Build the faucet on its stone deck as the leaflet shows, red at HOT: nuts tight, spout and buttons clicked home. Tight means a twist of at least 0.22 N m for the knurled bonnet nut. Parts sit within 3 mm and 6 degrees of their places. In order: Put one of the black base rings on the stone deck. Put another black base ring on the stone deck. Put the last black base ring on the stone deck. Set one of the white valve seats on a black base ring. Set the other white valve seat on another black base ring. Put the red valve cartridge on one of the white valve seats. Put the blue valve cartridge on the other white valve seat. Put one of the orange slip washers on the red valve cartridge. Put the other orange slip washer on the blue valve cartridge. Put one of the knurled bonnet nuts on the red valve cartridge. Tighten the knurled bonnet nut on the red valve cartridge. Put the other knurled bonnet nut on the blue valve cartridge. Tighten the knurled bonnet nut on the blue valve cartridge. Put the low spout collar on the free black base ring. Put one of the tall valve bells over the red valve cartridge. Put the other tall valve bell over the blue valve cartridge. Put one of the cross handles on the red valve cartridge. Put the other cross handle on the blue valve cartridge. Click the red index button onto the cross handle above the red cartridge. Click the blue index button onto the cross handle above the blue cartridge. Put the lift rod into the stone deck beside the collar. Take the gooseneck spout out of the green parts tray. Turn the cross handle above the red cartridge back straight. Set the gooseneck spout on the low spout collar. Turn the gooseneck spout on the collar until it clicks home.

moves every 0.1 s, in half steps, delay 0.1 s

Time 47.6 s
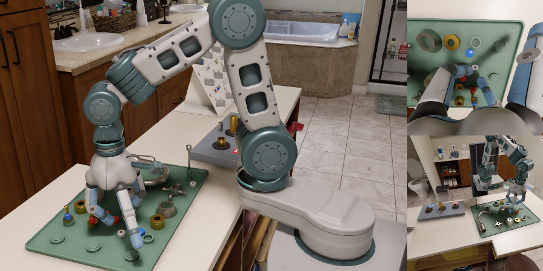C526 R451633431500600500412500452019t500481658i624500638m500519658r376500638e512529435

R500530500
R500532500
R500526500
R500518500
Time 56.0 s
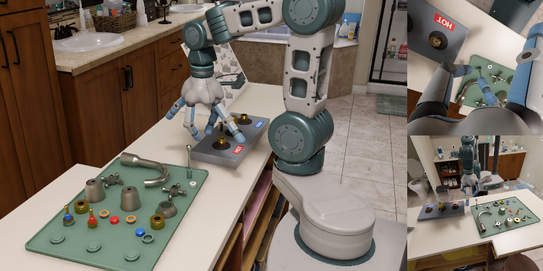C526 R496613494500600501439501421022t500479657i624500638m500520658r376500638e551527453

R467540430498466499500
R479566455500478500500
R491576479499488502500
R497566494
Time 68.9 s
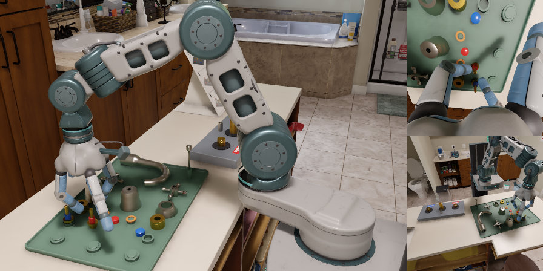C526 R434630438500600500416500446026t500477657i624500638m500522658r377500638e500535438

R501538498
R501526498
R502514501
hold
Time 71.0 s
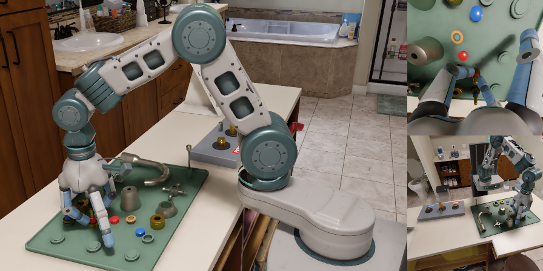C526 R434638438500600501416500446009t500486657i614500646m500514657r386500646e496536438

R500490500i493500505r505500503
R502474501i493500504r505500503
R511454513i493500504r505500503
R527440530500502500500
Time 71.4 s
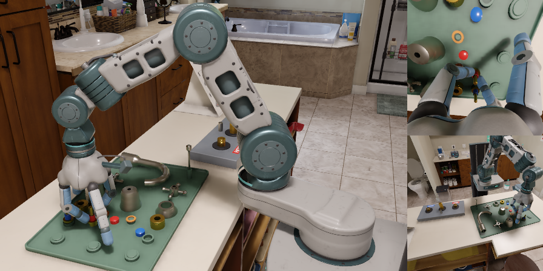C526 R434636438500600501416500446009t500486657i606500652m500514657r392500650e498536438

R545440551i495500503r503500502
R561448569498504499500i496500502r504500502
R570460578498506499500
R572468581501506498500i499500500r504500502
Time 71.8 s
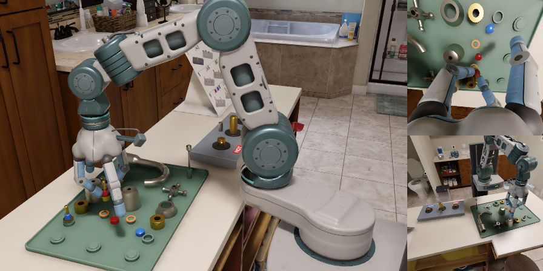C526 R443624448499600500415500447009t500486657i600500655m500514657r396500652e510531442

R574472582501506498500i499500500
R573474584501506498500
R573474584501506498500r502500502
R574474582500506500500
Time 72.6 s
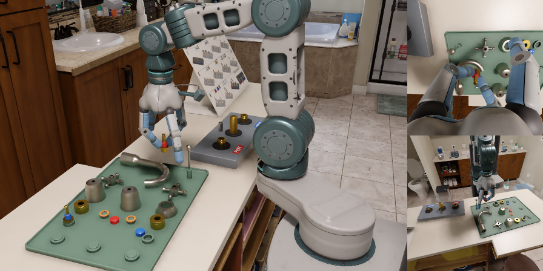C526 R474612484500600500411500455009t500486657i598500656m500514657r402500656e536527452

R574474582500506500500
R571474583500506500500
R573474584501506498500
R574474582501506498500
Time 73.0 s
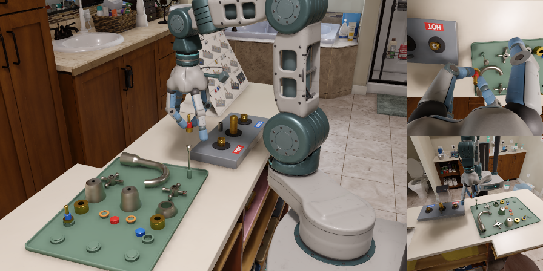C526 R490606502500600500409500460009t500486657i598500656m500514657r403500656e544527457

R572486581
R572506581502504501500
R561534569502506501500
R540562544
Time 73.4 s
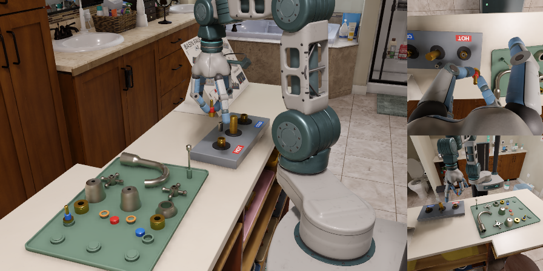C526 R505604520500600500407500462009t500486657i598500656m500514657r403500656e549528463

R518574521501502498500
R505568507
R500550500
R499532497
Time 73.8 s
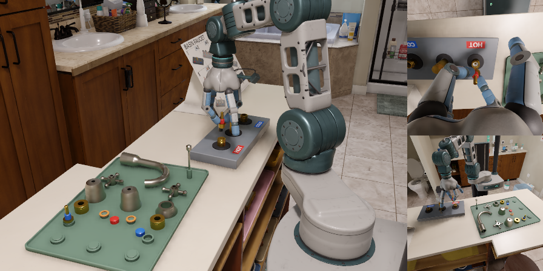C526 R511618526500600500407500464009t500486657i598500656m500514657r403500656e548529469

R499516497
hold
hold
hold
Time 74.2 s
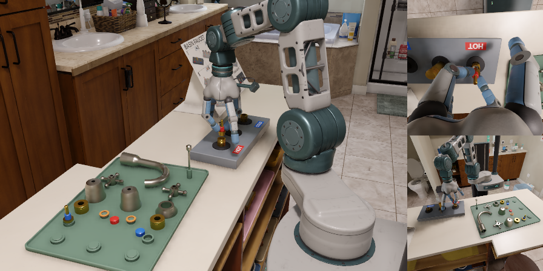C526 R511622526500600500407500465009t500486657i598500656m500514657r403500656e547530470

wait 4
R500502500
R500508500
R500510500
R498512499
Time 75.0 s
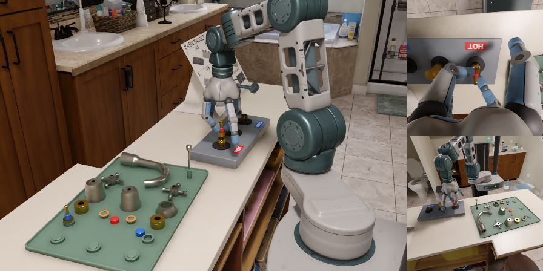C526 R511623526500600500407500465009t500486657i598500656m500514657r403500656e547530470

R498512499
R500512500
R500510500
R500510500
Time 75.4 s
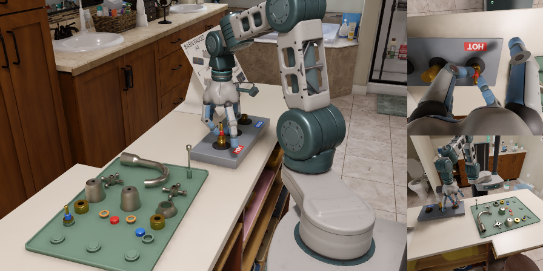C526 R511626526500600500407500464009t500486657i598500656m500514657r403500656e546530471

R500510500
R500508500
hold
hold
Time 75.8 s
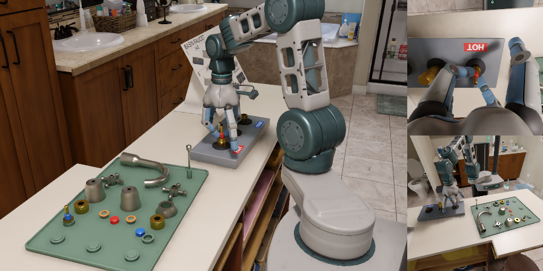C526 R511627526500600500407500465009t500486657i598500656m500514657r403500656e546530472

Rt500504498m500492496
Rt500501499m500498499
Rt500499500m500501500
Rt500497500m500504500
Rt500495500i502500499m500506500r498500499
Rt500493500i513500493m500508500r486500493
Ri515500491m500506500r482500490
Ri515500491m500503500r480500486
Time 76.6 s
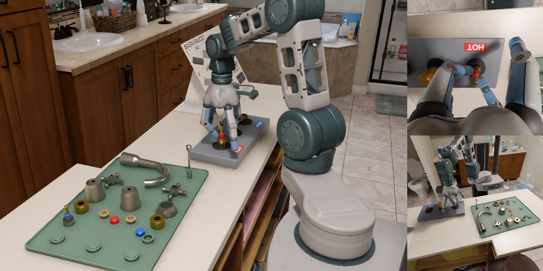C526 R511628526500600500406500465020t500480657i600500654m500519657r400500655e546530472

R500496500i514500490r486500490
R500482500i511500492r490500492
R497462496i509500492
R486440488i506500495r496500496
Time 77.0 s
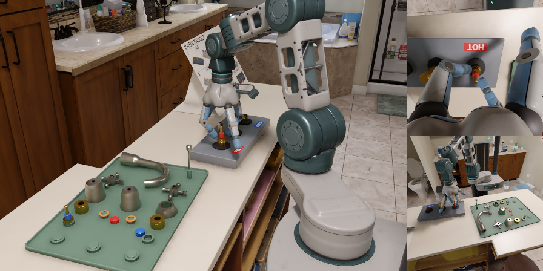C526 R511626526500600500406500465026t500477657i618500643m500522657r380500642e546530471

R471428473
R448442452
R428468435
R417492426
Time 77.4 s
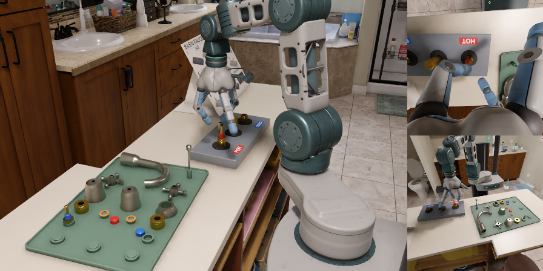C526 R505613520500600501406500465026t500477657i624500638m500522657r376500639e547528464

R414504423
R417510422
R416512424
R416514424
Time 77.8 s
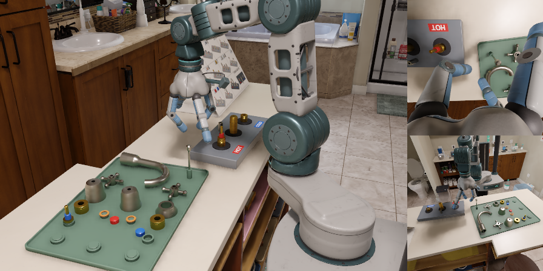C526 R487613504500600501406501465026t500477657i624500638m500522657r376500638e540528459

R416514424e458504489
R416512424
R418512425
R416512424
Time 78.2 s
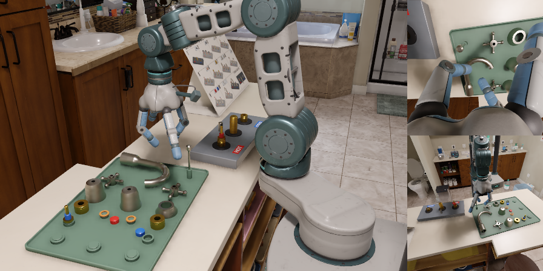C526 R469616488501600500406501465026t500477657i624500638m500522657r376500638e530529455

R416512424
R416512424
R416514424
R416514424
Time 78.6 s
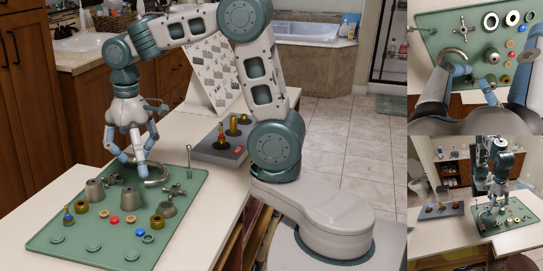C526 R452618471501600500406501465026t500477657i624500638m500522657r376500638e517530451

R418512425
R418512425
R420514428
R428514435
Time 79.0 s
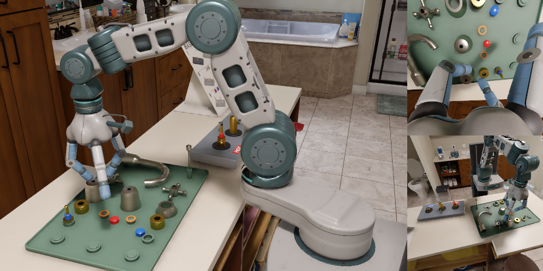C526 R434621454501600500406501465026t500477657i624500638m500522657r376500638e502534444

R440516446
R457520461
R474522477
R488516489
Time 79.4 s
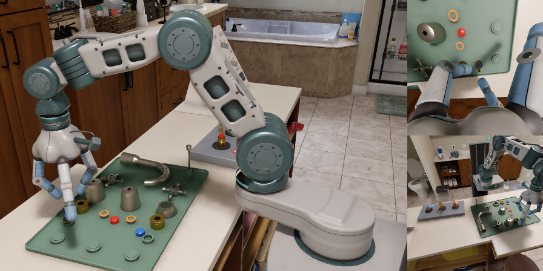C526 R421625442501600500406501465026t500477657i624500638m500522657r376500638e490540438

R496508498
hold
hold
hold
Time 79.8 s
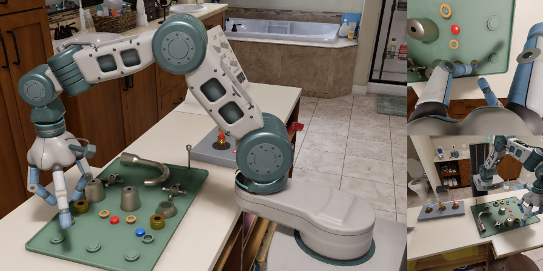C526 R419627441500600500406500465026t500477657i624500638m500522657r376500638e488541437

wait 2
R500514500
R502530501
R502540501
R500542500
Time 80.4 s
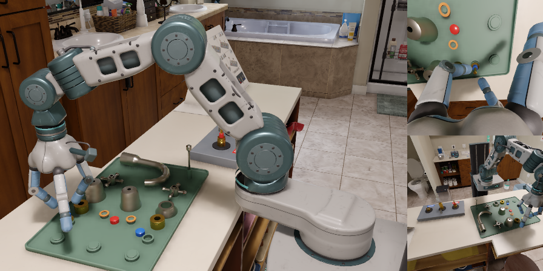C526 R419630441500600500406500465026t500477657i624500638m500522657r376500638e487541437

R501538498
R500526500
R500512500
R502504501
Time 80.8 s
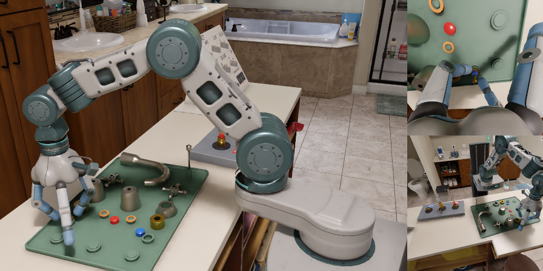C526 R419638441500600500407500465026t500477657i624500638m500522657r376500638e485543438

hold
hold
Rt500505500m500495500
Rm500496500
Rt500503499i499500501m500495498r501500501
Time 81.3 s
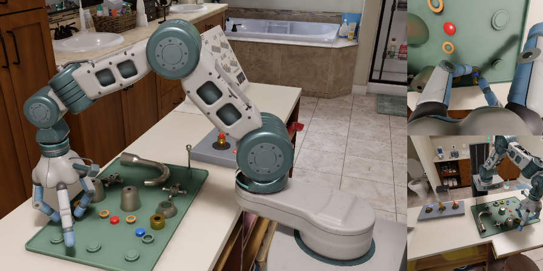C526 R420638441500600500407500465025t500478657i624500638m500522657r376500638e485543438

Rt500503500i500500499m500497500r500500499
Rt500504501i500500499m500496501
Rt500503501i501500499m500498501r499500499
Rt500504501m500496501
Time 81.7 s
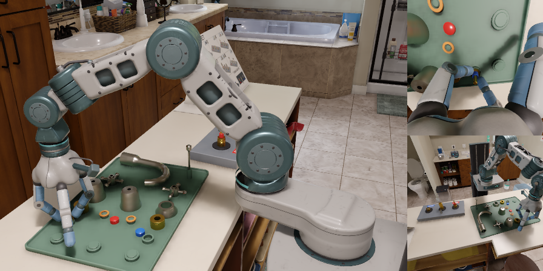C526 R420638441500600500406500465015t500483657i623500638m500517657r377500638e485543438

Rt500502499m500498499
Rt500504498i497500503m500493497r503500503
Rt500507496i493500506m500489494r507500506
Rt500507496m500488494
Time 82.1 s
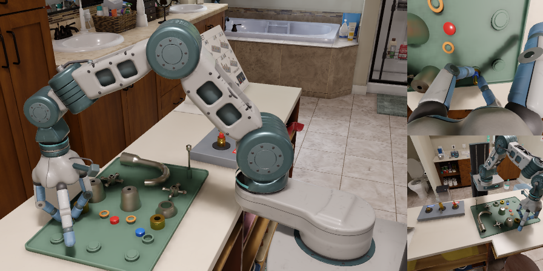C526 R420638441500600500406500465010t500485657i623500639m500515657r377500639e485543438

Rt500508496i493500506m500488494r507500506
Ri493500505r507500505
Ri493500505r507500505
Ri493500505r507500505
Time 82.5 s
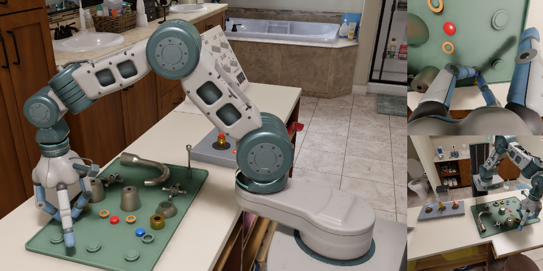C526 R420638441500600500407500465009t500486657i615500646m500514657r385500646e485543438

R500498500i493500505r507500505
R501484503i493500505r507500505
R507466508i493500504r507500504
R527456530
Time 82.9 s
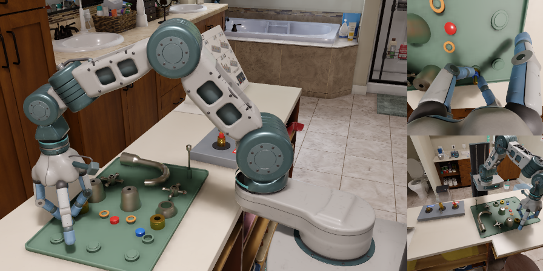C526 R420636441500600500407500464009t500486657i607500651m500514657r393500651e486543438

R547454552500502500500
R562460571500504500500t500507497i495500502r504500502
R569470579500504500500i495500503r504500502
R573476584500504500500
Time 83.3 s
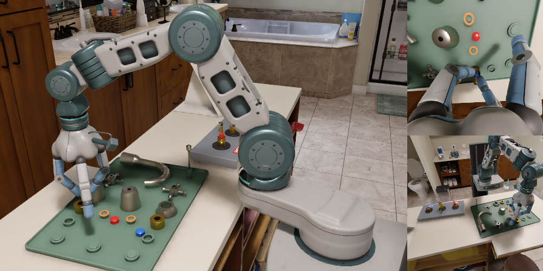C526 R430627453499600500406500466009t500486657i602500654m500514657r398500654e495537443

R575478585500506500500
R575480585501506498500r503500501
R574480582499504497500e557488537
R574480582499504497500e557490537
